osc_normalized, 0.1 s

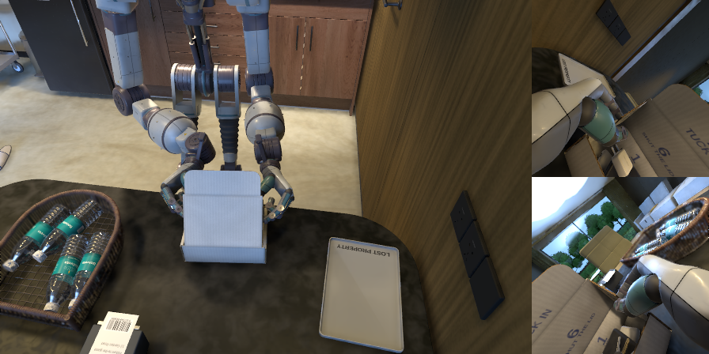R 594 66 110, 86 48 -20, 49 -87 0, 0, tips 21 48 153, 25 69 155, 9 56 79. L 593 279 110, 86 -46 -21, -47 -88 1, 7, tips 21 -38 153, 23 -78 154, 9 -54 86. Base. Camera 1260 336 910, -72 -5 -70, -7 100 0

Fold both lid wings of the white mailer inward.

[0.002, 0.001, 0.001, 0.000, 0.000, 0.000, 1.00, 0.000, 0.000, 0.000, 0.000, 0.000, 0.000, 0.000, 0.000, 0.000, -0.070, 0.030, 0.016, 0.000, 0.000, 0.000, 0.72, 0.003, 0.021, -0.001, -0.001, -0.028, 0.000, 0.000, 0.000, 0.000, 0.000, 0.000, 0.000]
